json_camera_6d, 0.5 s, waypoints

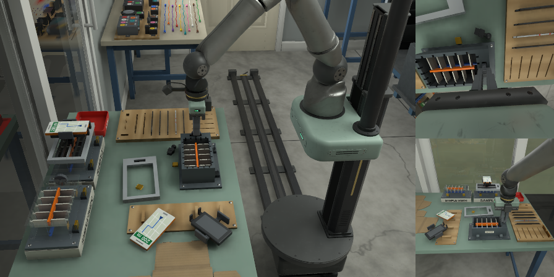R -36 -26 1306, -2 82 58, -7 -58 81, 8. Base. Camera 1674, 1 -81 -58
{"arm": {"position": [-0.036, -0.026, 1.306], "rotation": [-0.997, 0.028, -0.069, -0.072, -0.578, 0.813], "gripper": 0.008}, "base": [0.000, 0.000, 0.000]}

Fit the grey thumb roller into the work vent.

{"arm": {"position": [-0.038, -0.028, 1.305], "rotation": [-0.997, 0.037, -0.062, -0.072, -0.583, 0.809], "gripper": 0.000}, "base": [0.000, 0.000, 0.000]}
